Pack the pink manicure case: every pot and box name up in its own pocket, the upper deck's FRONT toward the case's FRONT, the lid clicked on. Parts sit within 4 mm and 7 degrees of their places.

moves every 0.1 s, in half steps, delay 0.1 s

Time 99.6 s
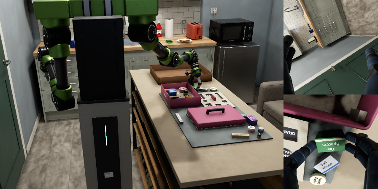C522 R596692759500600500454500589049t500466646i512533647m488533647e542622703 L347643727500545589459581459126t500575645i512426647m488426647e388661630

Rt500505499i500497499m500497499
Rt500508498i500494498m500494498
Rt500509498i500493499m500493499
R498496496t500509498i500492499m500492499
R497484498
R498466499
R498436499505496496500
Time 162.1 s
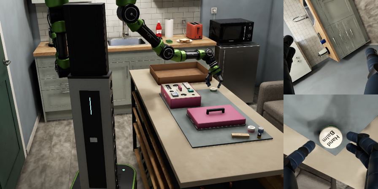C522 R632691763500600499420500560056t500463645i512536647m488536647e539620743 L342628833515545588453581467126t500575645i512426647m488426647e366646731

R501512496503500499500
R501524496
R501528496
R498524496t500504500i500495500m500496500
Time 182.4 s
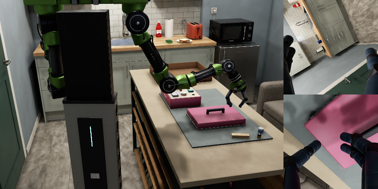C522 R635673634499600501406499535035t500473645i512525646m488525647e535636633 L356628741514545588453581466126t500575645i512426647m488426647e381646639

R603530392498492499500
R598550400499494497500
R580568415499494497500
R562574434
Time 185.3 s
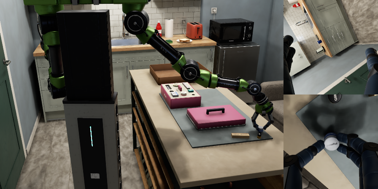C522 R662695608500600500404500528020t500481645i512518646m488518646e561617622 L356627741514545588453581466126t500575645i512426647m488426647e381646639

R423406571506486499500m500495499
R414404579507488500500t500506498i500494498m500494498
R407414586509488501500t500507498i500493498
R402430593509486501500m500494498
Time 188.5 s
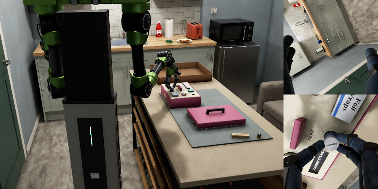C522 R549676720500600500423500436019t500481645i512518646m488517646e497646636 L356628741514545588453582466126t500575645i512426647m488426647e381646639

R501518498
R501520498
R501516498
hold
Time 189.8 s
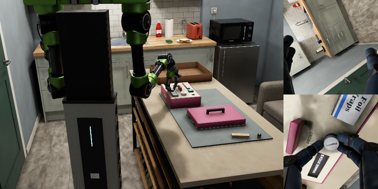C522 R549679720499600501423500436024t500479645i512520647m488519647e496646635 L356628741514545588453582466126t500575645i512426647m488426647e381646639

Rt500499500i500501500m500502500
R499496497i500501500
R502482494500502500500t500499500
R509466487500504500500t500501500i500499500m500499500
R528452466500510500500t500504499i500496499m500496499
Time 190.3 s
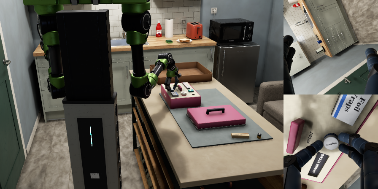C522 R549679720499600501423500436027t500477645i512522647m488522647e496646635 L356628741514545588453582466126t500575645i512426647m488426647e381646639

R547450442500516500500t500499500i500499500m500499500
R569464414500524500500t500503499i500497499m500497499
R585480393500530500500t500499500i500501500m500501500
R594494380500534500500
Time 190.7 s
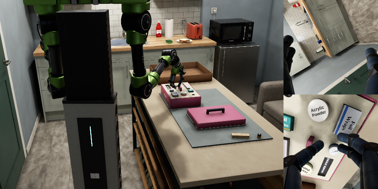C522 R558671710499600501417500445023t500479645i512519646m488519646e497646634 L356628741514545588453582466126t500575645i512426647m488426647e381646639

R599498376498536499500t500499501
R600500375498538499500
R600500375498538499500
R600500375498536499500
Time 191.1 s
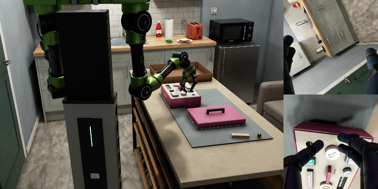C522 R575671689499600502407499464024t500478645i512520646m488520646e496646631 L356628741514545588453582466126t500575645i512426647m488426647e381646639

R602498376498536499500
R602498376498536499500
R602500376498536499500
R600500375497536498500
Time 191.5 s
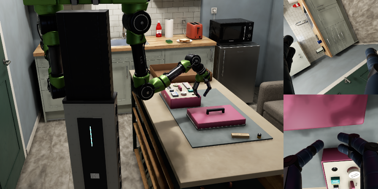C522 R592670667499600502401499485024t500479646i512520646m488520646e500646632 L356628741515545588453582466126t500575645i512426647m488426647e381646639

R600500375497538498500
R600498375497538498500
R602498376498538499500
R600498375498536499500
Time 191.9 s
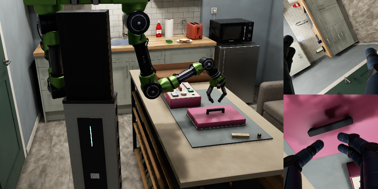C522 R609671646499600501400499507024t500479646i512520646m488520646e511644632 L356628741514545588453582466126t500575645i512426647m488426647e381646639

R600498375498536499500
R600498375498536499500
R600498375498536499500
R600506375498536499500
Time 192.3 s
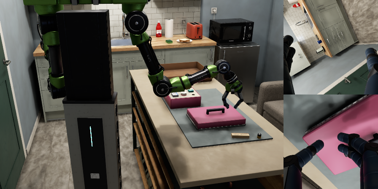C522 R627671625499600501404499529024t500479646i512520646m488520646e526640629 L356628741515545588453582466126t500575645i512426647m488426647e381646639

R599518376498536499500
R596538381498536499500
R590558390499534497500
R576576404499528497500
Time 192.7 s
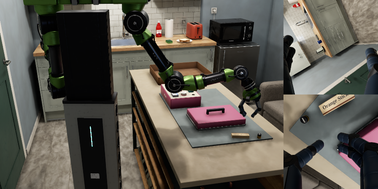C522 R644675604499600501413498549025t500479646i512520646m488520646e542632623 L356627741515545588453582466126t500575645i512426647m488426647e381646639

R560580423498522496500
R538568451497514498500
R520546475
R507524493
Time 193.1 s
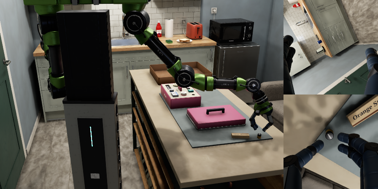C522 R654688591499600500419499559025t500479646i512520646m488520646e555622617 L356627741514545588453582466126t500575645i512426647m488426647e381646639

hold
R498502499501500498500
hold
R498500499
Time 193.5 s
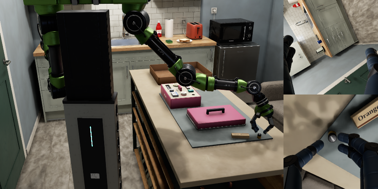C522 R654690590500600500420500560025t500479646i512520646m488520646e556620617 L356628741514545588453581466126t500575645i512426647m488426647e381646639

R498500499
R497510501500502500500
R496522499
R496528499
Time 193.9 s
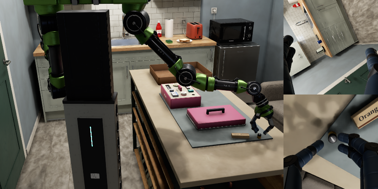C522 R654691590500600500420500560025t500479646i512520646m488520646e557620617 L356627741514545588453581466126t500575645i512426647m488426647e381646639

R497524498t500504500i500497500m500497500
R498516499t500505500i500496500m500496500
Rt500505500i500496500
R498500499t500505500i500496500m500496500
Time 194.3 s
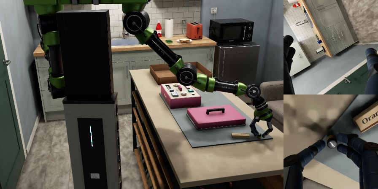C522 R654696590500600500420500560018t500482646i512518646m488518646e557619616 L356627741514545588453581466126t500575645i512426647m488426647e381646639

Rt500505500i500496500m500496500
Rt500505500i500496500m500496500
Rt500501500i500495500m500496500
Rt500503499i500499500m500499500
Rt500506497i500497498m500497498
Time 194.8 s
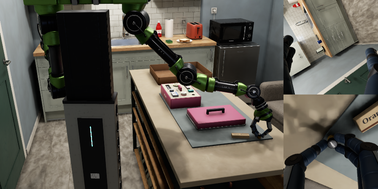C522 R654696590500600500420500560011t500486646i512514647m488514647e558619616 L356628741514545588453581466126t500575645i512426647m488426647e381646639

Rt500510496i500495498m500495498
R497496501i500494497
R492484509498498499500i500493498m500494498
R483466525498494499500t500507497
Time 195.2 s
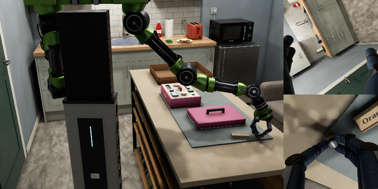C522 R654696590500600500420500560009t500488645i512514646m488514646e557619616 L356627741514545588453581466126t500575645i512426647m488426647e381646639

R467438548500490500500m500493497
R453416572500486500500
R441406590500482500500
R433410602500478500500
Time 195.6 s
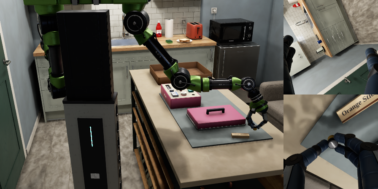C522 R649685599500600500417501555009t500488645i512514647m488514646e550626620 L356627741514545588453581466126t500575645i512426647m488426647e381646639

R427428610502476501500
R422450617502474501500
R419474622501474503500
R420488624501474503500
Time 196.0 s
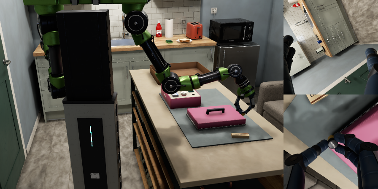C522 R637673619501600499410501543009t500488645i512514647m488514646e537635627 L356628741514545588453581466126t500575645i512426647m488426647e381646639

R418496626502474501500
R418498626502474501500
R417498625502474501500
R417498625502474501500
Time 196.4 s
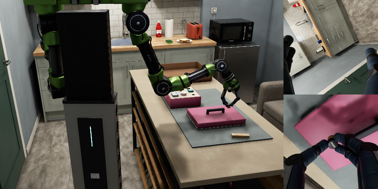C522 R623673641501600499404501528009t500488645i512514647m488514646e525640633 L356628741514545588453581466126t500575645i512426647m488426647e381646639

R420498624502472501500
R420500624502472501500
R420500624502474501500
R418500623502474501500
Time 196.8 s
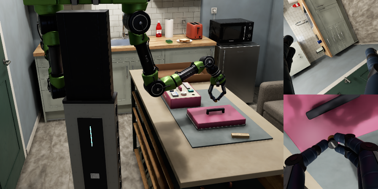C522 R609673663500600499401501512009t500488645i512514647m488514646e516643636 L356628741514545588453581466126t500575645i512426647m488426647e381646639

R418498623502474501500
R418498623502474501500
R422498621502474501500
R425498616502476501500
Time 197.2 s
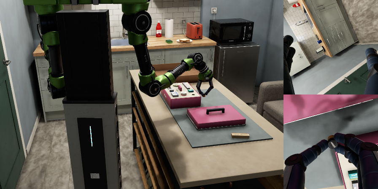C522 R597673682500600499400500499009t500488645i512514647m488514646e510644639 L356628741514545588453581466126t500575645i512426647m488426647e381646639

R436502597502480501500
R452508574502484501500
R471514543502490501500
R485516521
